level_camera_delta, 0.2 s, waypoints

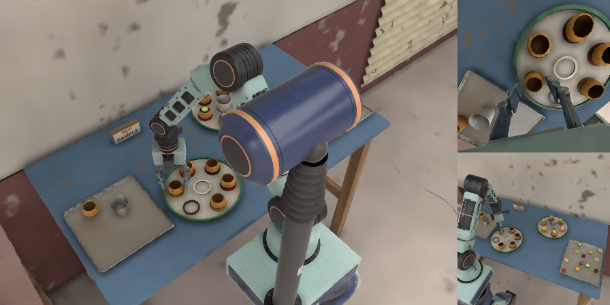R -193 1160 904, 0 100 0, 100 0 2, 62. Base. Camera 1217, -1 75 67, 100 1 0

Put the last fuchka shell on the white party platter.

R479476494500500500500 B500500500
